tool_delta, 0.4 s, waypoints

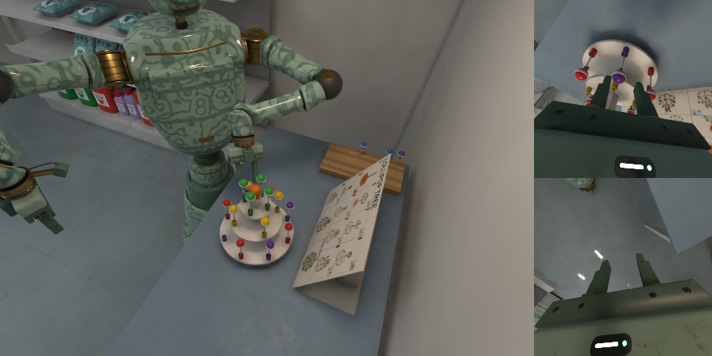R -504 588 387, 2 100 1, 69 -1 -72, 45. L -59 742 655, 8 87 -48, 93 11 35, 41. Base. Camera 892, 1 74 67, 100 -1 0

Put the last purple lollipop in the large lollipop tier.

R500500500 L466649484480504466500 B500500500
